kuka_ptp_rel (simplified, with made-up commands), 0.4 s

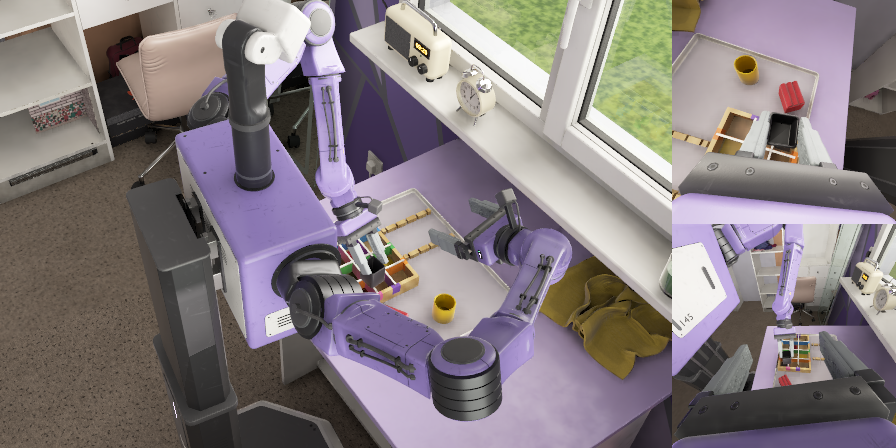R joints 155 66 23 120 20 -72 98, 382 -139 1185, -20 91 -37, 96 26 11, 94. L joints 115 28 20 132 -43 22 118, 334 64 874, 16 -64 -75, -97 -24 -1, 40. Torso joints 818. Base. Camera -276 -964 2276, 31 61 -73, 90 -44 1

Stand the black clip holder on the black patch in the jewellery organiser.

L: PTP_REL {A1 -5.22, A2 0.94, A3 0.60, A4 -2.90, A5 -6.00, A6 -2.04, A7 0.13}
L: GRIP(29.7)
